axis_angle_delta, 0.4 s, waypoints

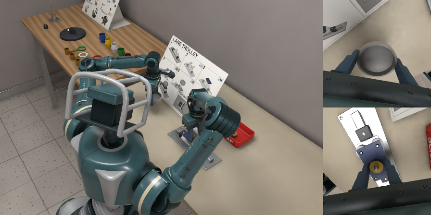R 395 -59 71, -1 0 -100, 95 -31 -1, 36. L 429 240 87, 0 1 -100, -84 -54 0, 80. Base. Camera -360 -650 1029, 52 55 -65, 73 -69 0

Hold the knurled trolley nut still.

right position: 0.0 0.0 0.9; rotation: 0.05 -0.92 0.38 0.2; gripper: 4.2
left position: -0.1 -1.0 0.1; gripper: 7.0
base: 0.0 0.0 0.0
